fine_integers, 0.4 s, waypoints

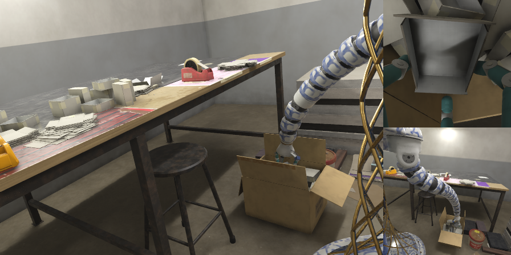R 794 -33 240, 25 6 -97, 28 95 13, 79, tips 0 -58 146, 37 24 147, -35 20 146. Camera -535 587 1009, 94 -11 -32, -17 -97 -15
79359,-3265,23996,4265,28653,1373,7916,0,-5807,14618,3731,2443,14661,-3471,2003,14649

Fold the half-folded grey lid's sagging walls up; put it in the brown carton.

79323,-3218,23765,4297,28630,1424,8660,0,-6357,14606,4140,2676,14659,-3871,2203,14649
